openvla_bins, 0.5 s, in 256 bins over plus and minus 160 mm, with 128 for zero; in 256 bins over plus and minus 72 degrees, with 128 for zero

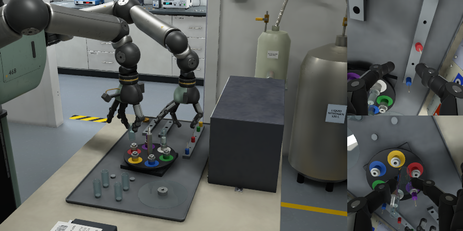R -139 32 1271, 0 92 39, -71 -27 65, 18, tips 0 -20 144, 23 85 142, 0 16 146, -23 88 140. L 44 29 1424, -2 92 38, 99 7 -12, 31, tips 0 25 145, 23 -102 129, 0 -24 146, -23 -102 129. Base. Camera 670, 0 -92 -38

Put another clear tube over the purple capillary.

164 93 174 127 136 132 7 128 128 128 128 127 128 128 128 128 128 127 128 149 149 145 128 140 132 61 128 128 128 128 128 128 128 128 128 128 128 128 128 128 128
